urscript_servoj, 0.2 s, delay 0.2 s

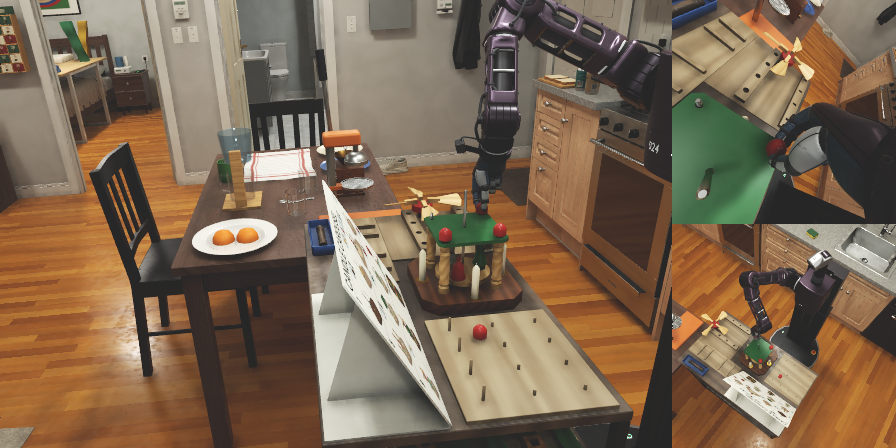R joints 125 20 -146 118 103 -62 172, 412 -141 167, 3 26 -97, -11 -96 -26, 19, tips 13 24 104, 19 55 105, 5 55 105, -8 36 47, -18 35 43. Torso joints 755. Base. Camera 792 912 617, -5 -91 -40, -100 8 -5
servoj([2.1794, 0.3508, -2.5505, 2.0663, 1.8007, -1.0869, 3.0106])
rq_move(196)
set_thumb([0.013, 0.024, 0.104])
set_index([0.019, 0.055, 0.105])
set_middle([0.005, 0.055, 0.105])
set_ring([-0.008, 0.036, 0.047])
set_little([-0.018, 0.035, 0.043])
set_torso([0.755])
set_base([0.000, 0.000, 0.0000])

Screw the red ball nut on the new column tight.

servoj([2.1565, 0.4064, -2.5073, 2.1161, 1.6435, -1.1236, 2.8723])
rq_move(203)
set_thumb([0.013, 0.023, 0.104])
set_index([0.019, 0.056, 0.105])
set_base([0.000, 0.000, 0.0001])
